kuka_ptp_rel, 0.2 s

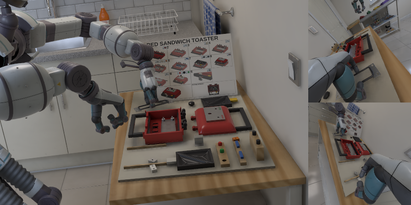R joints 97 93 -72 133 90 -51 -2, 516 -342 181, 0 0 -100, 75 67 0, 3, tips 24 41 134, 27 75 135, 9 54 93. L joints 105 66 -95 115 98 -43 -32, 612 201 42, 1 -2 -100, -31 95 -3, 20, tips 24 -30 134, 26 -85 136, 9 -55 82. Torso joints 435. Base. Camera 740 -1639 754, -6 93 -35, 99 2 -11

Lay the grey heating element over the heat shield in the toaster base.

R: PTP_REL {A1 -0.01, A2 -0.04, A3 -0.01, A4 -0.07, A5 0.01, A6 0.00, A7 -0.03}
R: GRIP(3.1)
L: PTP_REL {A1 1.33, A2 0.10, A3 1.25, A4 1.13, A5 -0.49, A6 -1.49, A7 3.11}
L: GRIP(4.8)
L: SET_thumb({thumb_x -0.9, thumb_y -0.1, thumb_z 0.0})
L: SET_middle({middle_x 0.0, middle_y -1.1, middle_z -2.6})
